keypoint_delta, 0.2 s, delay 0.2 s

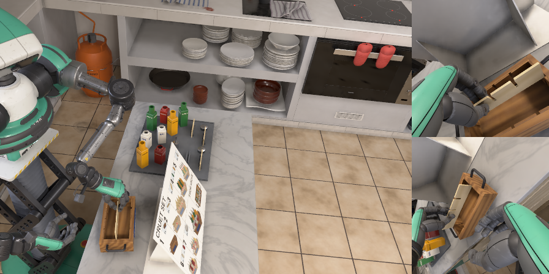R -362 1093 782, 30 7 95, 63 74 -26, 30, tips 15 24 125, 21 70 125, 4 69 125, -12 70 122, -28 72 109. L -220 1136 886, 9 100 3, -99 9 -7, 0, tips 15 -39 124, 24 -53 125, 5 -53 125, -10 -43 56, -22 -42 51. Base. Camera 1232, 6 66 75, 100 -9 0

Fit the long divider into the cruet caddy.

R500500500497497501503503499t500500500m500500500r500500500l500499500 L500505502500500494500500494t502481492i497511495m500510495r500500500l500500500 B500500500
